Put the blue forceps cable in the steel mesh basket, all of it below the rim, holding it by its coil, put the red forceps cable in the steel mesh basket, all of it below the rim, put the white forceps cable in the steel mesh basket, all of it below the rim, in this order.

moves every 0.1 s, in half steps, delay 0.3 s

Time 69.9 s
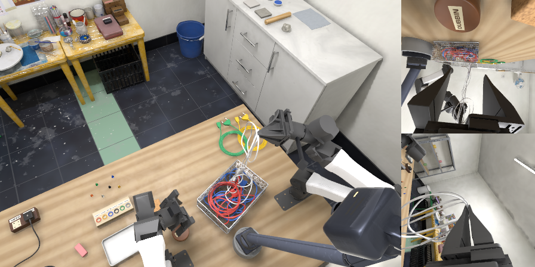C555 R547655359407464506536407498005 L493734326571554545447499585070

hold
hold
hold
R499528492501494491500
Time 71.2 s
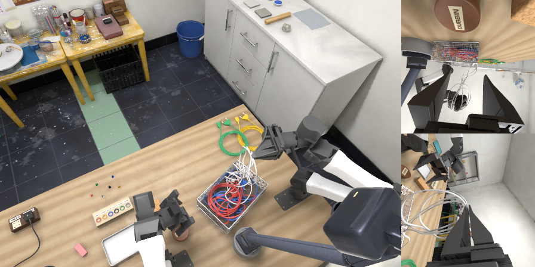C555 R543683348402502480498400500005 L493734326571554545447499585070

R442592452526466451500
R444592462526470451500
R465566475519480467500
R485532489511492483500
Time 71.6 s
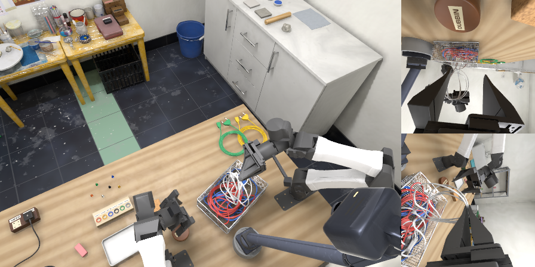C555 R533701337416535460468406485005 L493734326571554545447499585070

hold
hold
hold
hold
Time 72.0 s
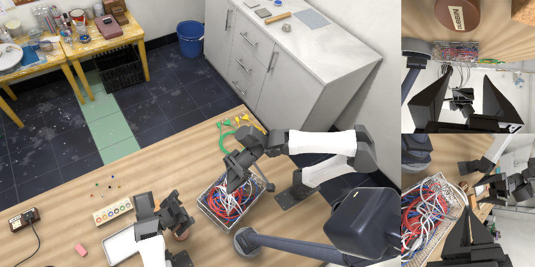C555 R527712333429554455454416472005 L493734326571554545447499585070

hold
hold
R481516505511484489500
R464540508519470477500
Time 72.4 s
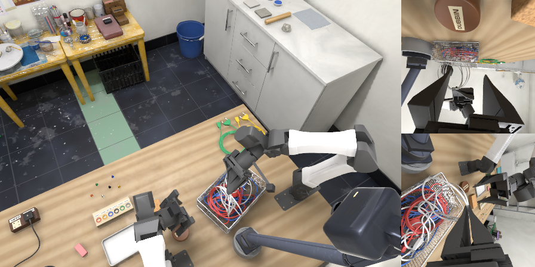C555 R527712333429554455454416472005 L493734326571554545447499585070

R455566505525462471500
R464584501528464468500
R474592493532468466500
R479596491534474467500
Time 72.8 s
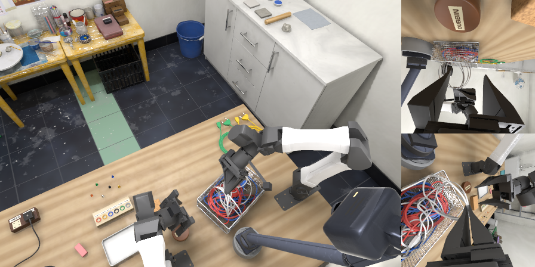C555 R522717334439563452451422461005 L493734326571554545447499585070

R486596491537482468500
R490594491536490471500
R494588491531494475500
R500576494526498479500
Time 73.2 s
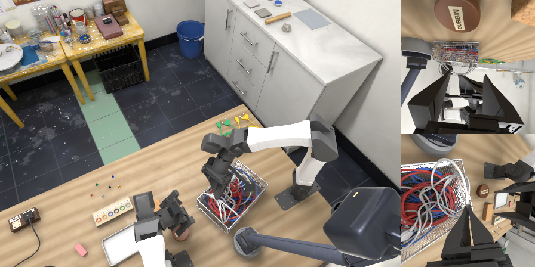C555 R517733333463582456447443437005 L493734326571554545447499585070

R503550497
R500524500508500493500
hold
hold
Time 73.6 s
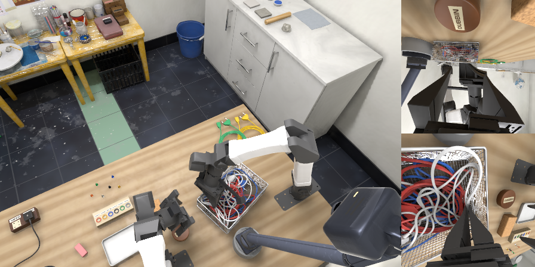C555 R517748332477593471443463427005 L493734326571554545447499585070

R498510501504500499517
hold
R502514506
hold
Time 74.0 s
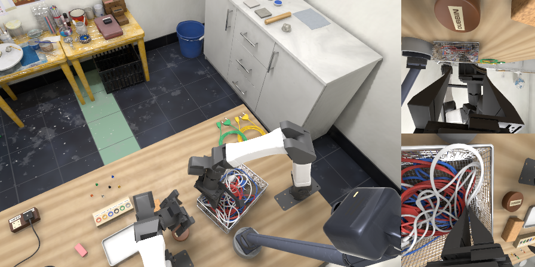C555 R517749331478593472442464427006 L493734326571554545447499585070

hold
hold
R510492505505502491500
R516468502507502491500
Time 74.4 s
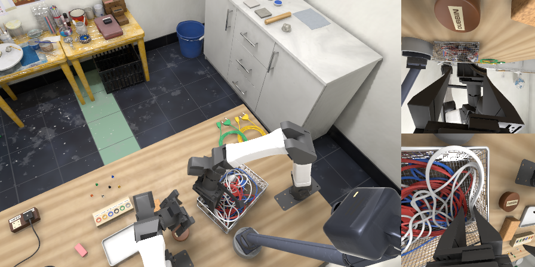C555 R516748331476593471444463426022 L493734326571554545447499585070

R526442501511500489500
R535426497514498492500
R554430496515494494500
R565448496516492496500
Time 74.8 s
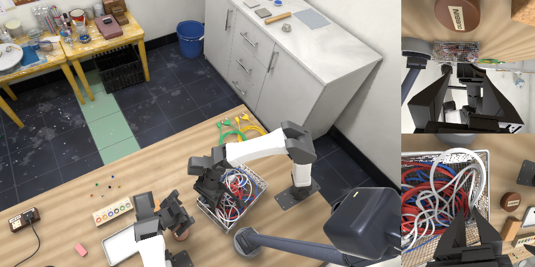C555 R518746331481595473441467426022 L493734326571554545447499585070

R564472499515492494500
R554494500512494493500
R537506503
hold
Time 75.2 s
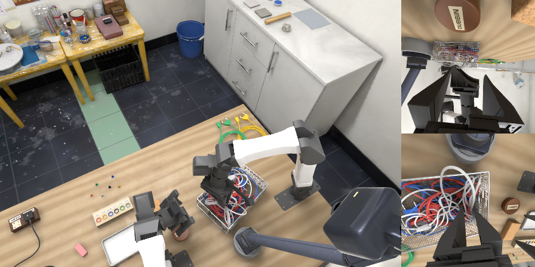C555 R528735330487597482443477421022 L493734326571554545447499585070

hold
hold
hold
hold
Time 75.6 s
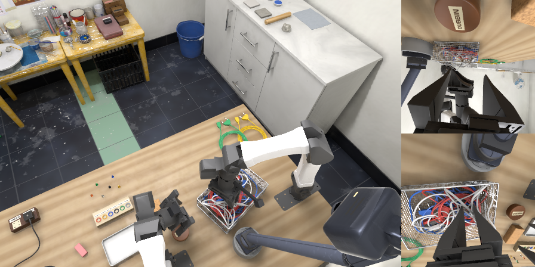C555 R533736331491598485444482419022 L493734326571554545447499585070

hold
hold
hold
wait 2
R502516495499500503500
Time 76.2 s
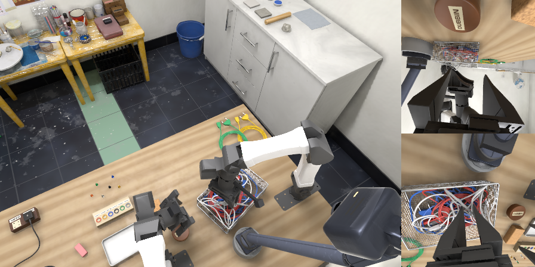C555 R533736331491598485444482419022 L493734326571554545447499585070

R496534491496500506500
R485538482490502508500
R472528477487504510500
R460522475487504510500
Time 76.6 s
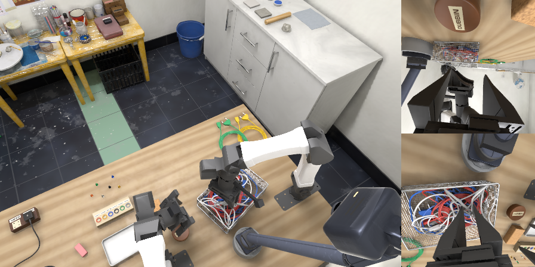C555 R533738330490598485444482419022 L493734326571554545447499585070

R460526479487504505500
R468534485488506503500
R477534490
R483524496494504502500
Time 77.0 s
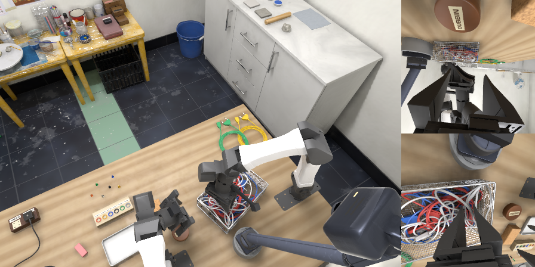C555 R527742327482596478444472422022 L493734326571554545447499585070

hold
hold
hold
hold
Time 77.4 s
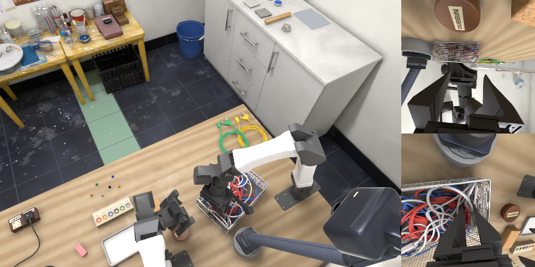C555 R524747326481595475444468424022 L493734326571554545447499585070

hold
R490502495483506511500
R485496489468508523500
R487480490462508530500
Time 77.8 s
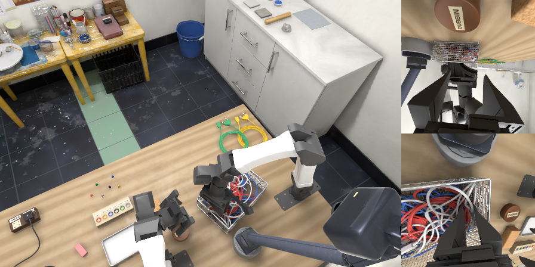C555 R524747326481595475444468424022 L493734326571554545447499585070

R490458491462506530500
R494440496468504528500
R497430499476502520500
R503422503
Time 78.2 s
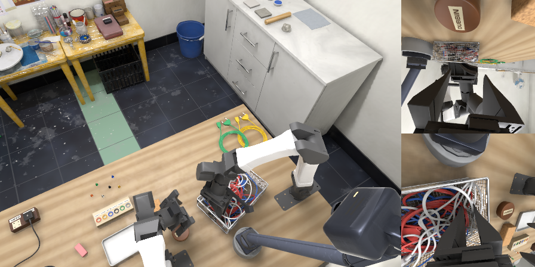C555 R522746324468586460446449433022 L493734326571554545447499585070

R509424505
R506440504
hold
hold
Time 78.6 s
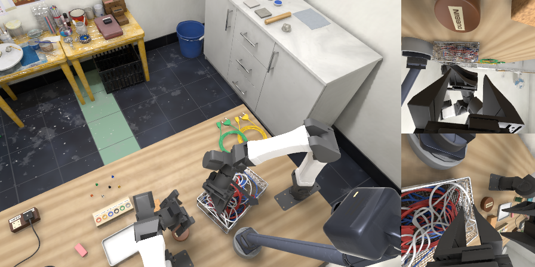C555 R522733324460577450451436441022 L493734326571554545447499585070

R496482500
hold
hold
R498498490
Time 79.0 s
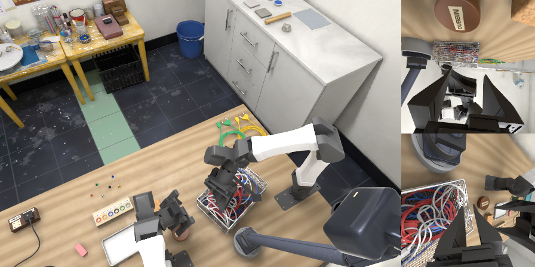C555 R523731324460577450451436441022 L493734326571554545447499585070

R501512480
R502522478
R504526477
R502518484
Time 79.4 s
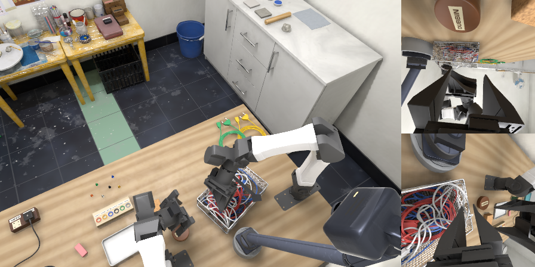C555 R522731324459576450451436441022 L493734326571554545447499585070

hold
hold
hold
hold
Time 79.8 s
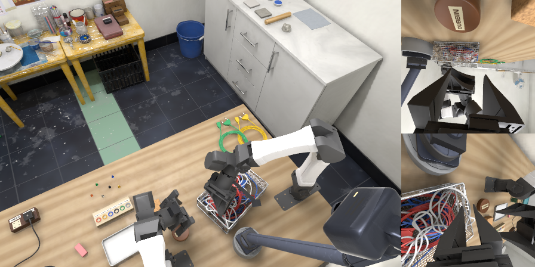C555 R522734320458575449453434441022 L493734326571554545447499585070

hold
R506514504508500486512
R508520510513500473522
R509518512516500464500
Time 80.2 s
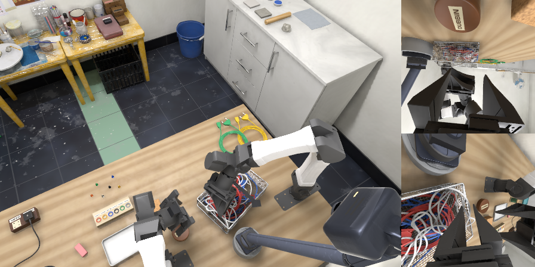C555 R522734320458576449453434441022 L493734326571554545447499585070

R506510510514502464500
R505506507513500467500
R503504503511498472500
R501504502508496482500
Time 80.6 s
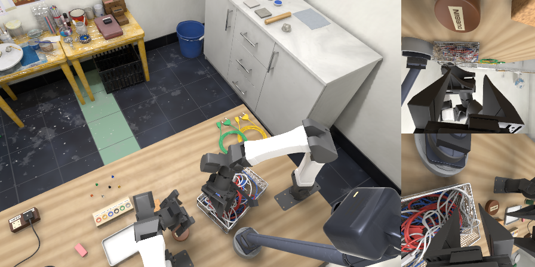C555 R524737322474586455440450437044 L493734326571554545447499585070

R498504501505498491500
R498502501
hold
R497502499
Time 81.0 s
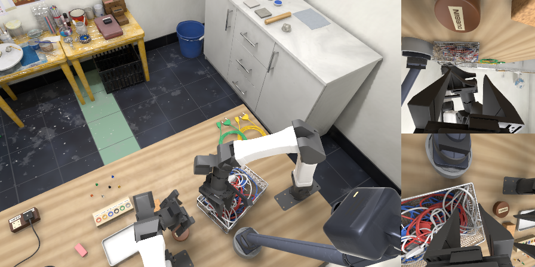C555 R525737323486590459435460435044 L493734326571554545447499585070

hold
R497504499502498499497
R495510498505498502500
R495520498507500506497
R496528500507500508500
R500532504506500509497
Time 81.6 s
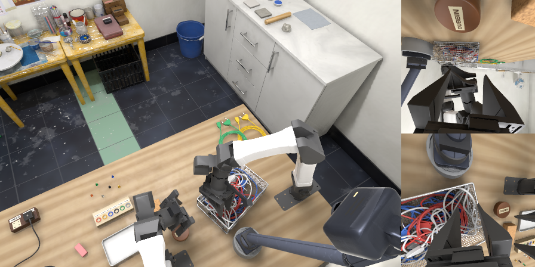C555 R525737323486590460435461435041 L493734326571554545447499585070

R500526504504500511500
R500522504503500514497
R500512504
R501502502502500506497
